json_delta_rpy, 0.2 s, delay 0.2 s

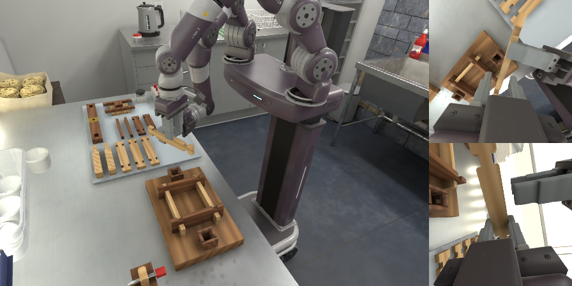R 471 -2 172, 91 41 -7, 6 3 100, 31. L 457 56 212, -1 0 -100, -87 -49 0, 36. Base. Camera 714 712 673, -43 -69 -58, -86 50 4

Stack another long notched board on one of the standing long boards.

{"right": {"position": {"x": 0.6, "y": 0.7, "z": -0.2}, "rotation": {"roll": 0.0, "pitch": -0.1, "yaw": -0.2}, "grip": 0.00}, "left": {"position": {"x": -0.1, "y": -0.2, "z": -0.3}, "rotation": {"roll": 0.0, "pitch": -0.1, "yaw": -0.2}}}
